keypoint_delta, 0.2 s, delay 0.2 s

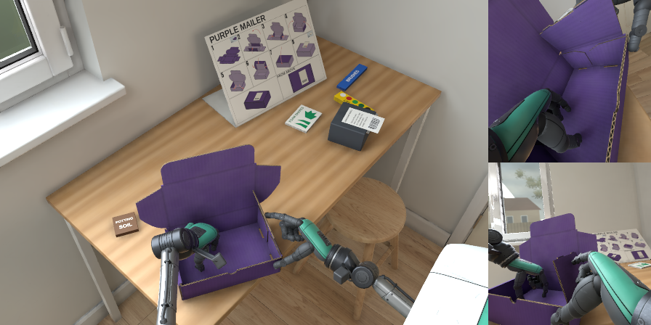R 73 919 612, -89 44 13, -17 -58 79, 72, tips 15 -13 123, 16 106 123, 6 44 75, -10 40 66, -22 39 60. L -87 996 613, 1 100 0, -43 0 -90, 31, tips 15 -15 124, 15 -78 125, 6 -43 74, -10 -40 66, -22 -39 60. Base. Camera 1014, 0 73 68, 100 0 0

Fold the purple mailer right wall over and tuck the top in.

R463478516558545479523576475t500500500i500491504m500500500l499500500 L499510499502499502498499494t501499500i500500500m500500500r500500500l500500500
